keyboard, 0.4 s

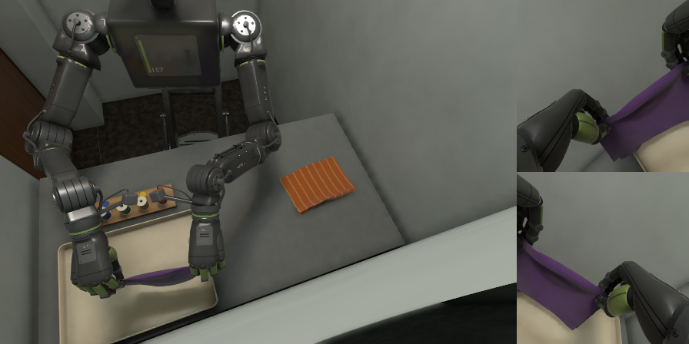R -260 695 57, 15 95 -29, 22 -32 -92, 0, tips 16 39 123, 22 54 125, 4 55 125, -12 49 122, -27 51 109. L -79 696 88, -3 95 -31, -9 31 95, 1, tips 16 -39 123, 21 -54 125, 4 -56 125, -13 -50 122, -28 -52 109. Base. Camera 1703, 8 89 45, 100 -9 0

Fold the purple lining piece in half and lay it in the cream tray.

R> d2 r2 w3 x1 L> d2 r1 w3 x1 B 10 -8 -0.5
